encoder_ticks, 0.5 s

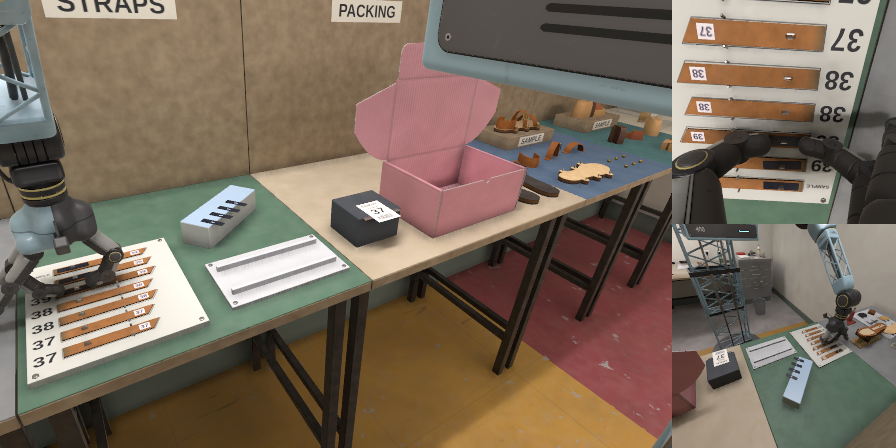R joints -52 91 -42 66 -114 -47 93, 735 381 17, -1 -1 -100, 14 99 -1, 31, tips 0 -27 157, 30 123 159, 0 27 159, -30 120 161. Torso joints 784. Base. Camera 12 442 496, 64 -60 -49, -66 -75 5
1454,3088,1569,2798,754,1515,3109,31,0,-27,157,30,123,159,0,27,159,-30,120,161,784,0,0,2048

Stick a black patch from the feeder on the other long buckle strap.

1457,3098,1570,2787,756,1517,3112,27,0,-27,156,30,113,165,0,23,159,-30,115,165,784,0,0,2048
